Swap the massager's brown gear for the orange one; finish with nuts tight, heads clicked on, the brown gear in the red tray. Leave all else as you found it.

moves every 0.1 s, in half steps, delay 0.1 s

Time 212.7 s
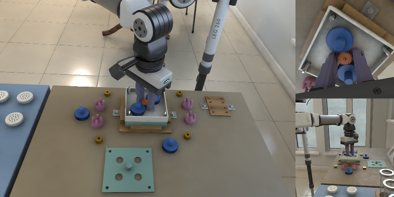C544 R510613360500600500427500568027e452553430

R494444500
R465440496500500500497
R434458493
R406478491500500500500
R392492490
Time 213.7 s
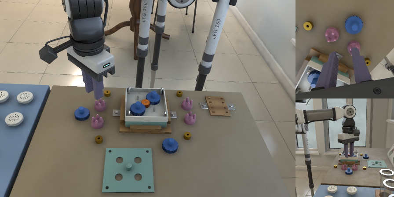C544 R475604357501600500427500568024e449552444

R476544497
R496528498
R502510499498498501500
hold
R500500500
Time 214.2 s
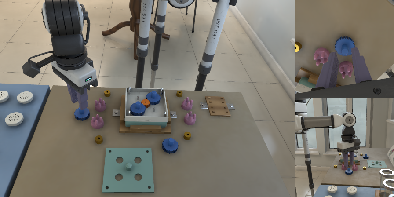C544 R468612356500600500426500568024e448557445

R500502500
R500516500
R500532500
R500538500
R500530500
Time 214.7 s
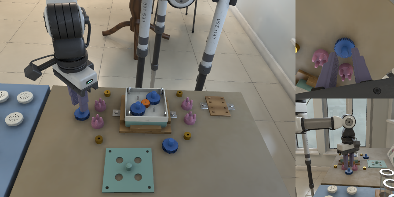C544 R468615356500600500426500568024e448558445

R500518500
hold
hold
R500498500500500500485
hold
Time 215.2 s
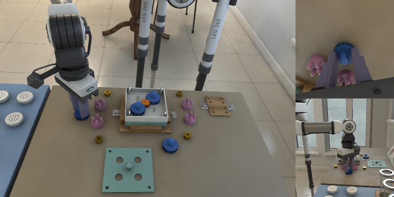C544 R468619356500600500426500567024e448560445

hold
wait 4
R500500500500500500496
hold
hold
R500492500
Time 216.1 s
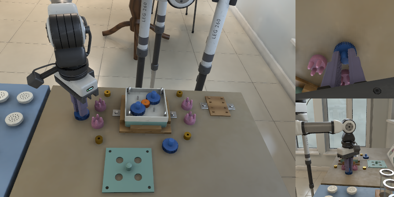C544 R468619356500600500426500567013e448560445

R500478500
R500450500
R504428502
R522418505
R544424512
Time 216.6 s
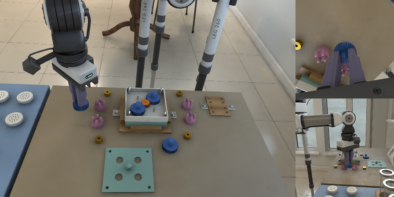C544 R468608356500600500426500568013e448556445

R572452517
R590480523
R602498524502500499500
R603500525
R597504525
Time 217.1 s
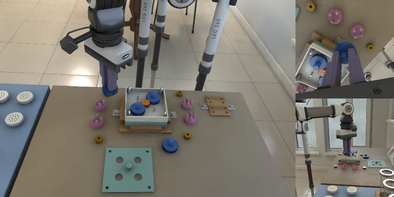C544 R489599362500600500426500568013e450549444

R586512521
R556524513
R526530506
R507522502
hold
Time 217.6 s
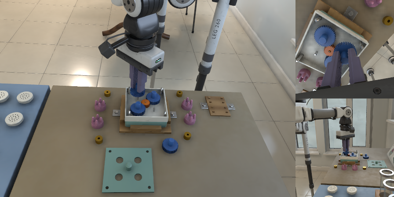C544 R505604366500600500426500568013e451548439

R500502500
hold
hold
R499504498
R499508498
R499512498
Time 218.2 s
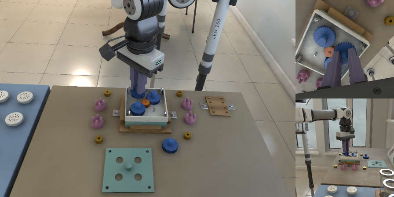C544 R505605365500600500426500568013e451549439

R500512500
R500512500
R500512500
R500512500
R500512500
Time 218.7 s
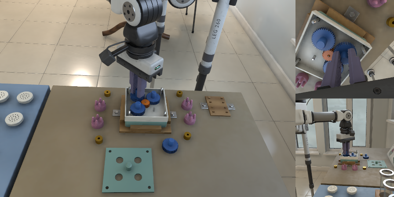C544 R505608365500600500426500568013e451550438

R500512500
R500508500
hold
R500500500
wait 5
R500500500500500500512
hold
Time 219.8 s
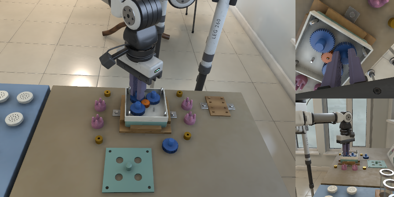C544 R505610365500600500426500568013e450551438

hold
hold
hold
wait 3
R500482500
R503466495
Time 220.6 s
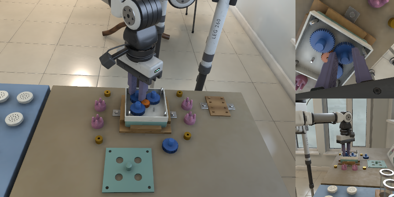C544 R505610365500600500426500568025e450551438

R516458476
R534464453
R550480432
R558494417
R561500411
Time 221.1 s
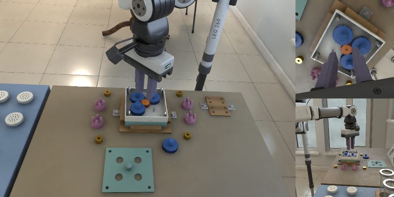C544 R511602357500600500426500568025e454547428

R561502411
R556520421
R546540434
R526548460
R510544484
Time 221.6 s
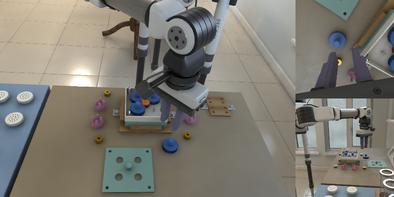C544 R525606336500600500426500568025e467548405

R502526496
hold
hold
R498500501
hold
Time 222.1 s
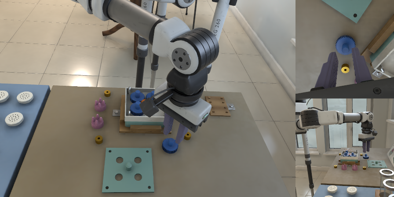C544 R527612334500600500426500568025e468551403

hold
R500516500
R497532500
R497540500
R497534500
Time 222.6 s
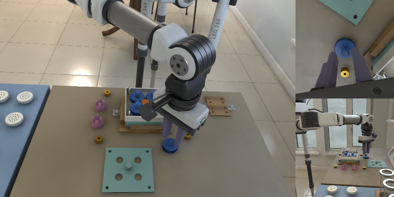C544 R526616334500600500426500568025e467553403

R498518501
R500506500
hold
R500500500501500502484
hold
hold
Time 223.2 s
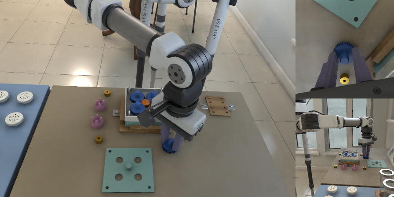C544 R526619334500600500426500568025e467555402

hold
hold
hold
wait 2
R500490500
R500478500
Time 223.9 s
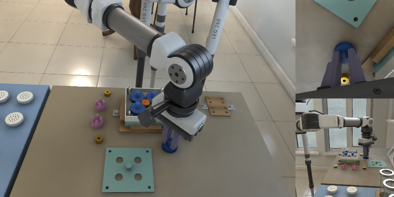C544 R526619334499600500426499568013e467555402

R500454500
R500432503
R493418516
R484422534
R471450559
